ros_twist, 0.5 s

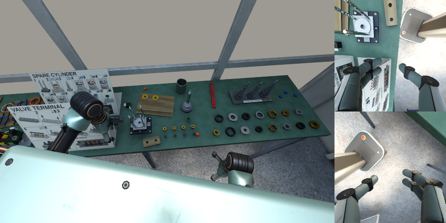R 246 -232 48, 0 -1 -100, 76 -65 1, 53, tips 0 -36 145, 12 35 146, -12 35 146. L 307 295 198, -1 1 -100, -97 -24 0, 37, tips 0 28 146, 12 -27 147, -12 -27 147. Base. Camera 121 5 788, 50 9 -86, 17 -99 0

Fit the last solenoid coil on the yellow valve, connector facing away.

right_twist: {linear: {x: -0.002, y: 0.006, z: 0.002}, angular: {x: 0.00, y: 0.00, z: 0.00}}
right_gripper: {position: 0.054}
right_thumb: {thumb_x: 0.000, thumb_y: 0.000, thumb_z: 0.000}
right_index: {index_x: 0.000, index_y: 0.000, index_z: 0.000}
right_middle: {middle_x: 0.000, middle_y: 0.000, middle_z: 0.000}
left_twist: {linear: {x: -0.002, y: 0.007, z: -0.001}, angular: {x: 0.00, y: 0.00, z: 0.00}}
left_gripper: {position: 0.037}
left_thumb: {thumb_x: 0.000, thumb_y: 0.000, thumb_z: 0.000}
left_index: {index_x: 0.000, index_y: 0.000, index_z: 0.000}
left_middle: {middle_x: 0.000, middle_y: 0.000, middle_z: 0.000}
cmd_vel: {linear: {x: 0.005, y: -0.013}, angular: {z: -0.024}}
